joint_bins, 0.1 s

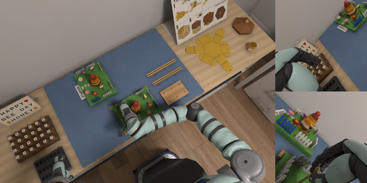R joints 66 18 -65 91 41 -111 122, 554 19 87, 31 -5 -95, 94 -15 31, 10, tips 12 28 104, 21 49 105, 6 51 105. L joints 10 132 -10 129 98 -37 63, 418 354 252, 0 0 -100, -100 0 0, 81, tips 13 10 103, 18 -89 104, 3 -89 105. Torso joints 244. Base. Camera 304 82 1098, 28 -17 -95, -52 -85 0

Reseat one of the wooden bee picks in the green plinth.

128 128 128 128 128 128 128 0 128 128 128 128 128 128 128 128 128 128 128 128 128 128 128 128 255 128 128 128 128 128 128 128 128 128 128 128 128 128
